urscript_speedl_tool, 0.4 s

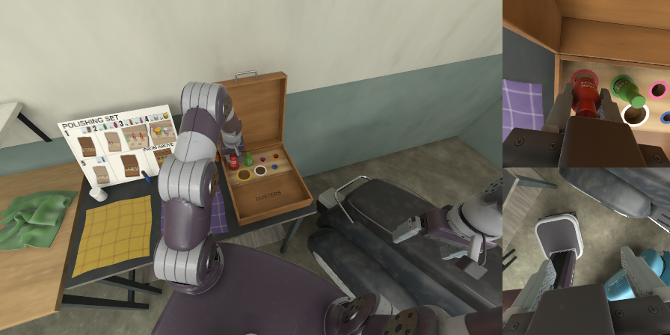R 403 493 137, 0 100 0, 93 0 -36, 94. L -80 699 569, -4 99 16, 97 1 22, 37. Base. Head 21 54. Camera 797, 0 81 59, 100 0 0

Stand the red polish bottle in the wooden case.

speedl(in_tool([0.000, 0.000, 0.000, 0.00, 0.00, 0.00]), a=5) # right
rq_move(0) # right
speedl(in_tool([0.001, 0.000, 0.014, 0.00, 0.00, 0.01]), a=5) # left
rq_move(171) # left
set_base([0.000, 0.000, 0.000])
set_head([0.00, 0.00])
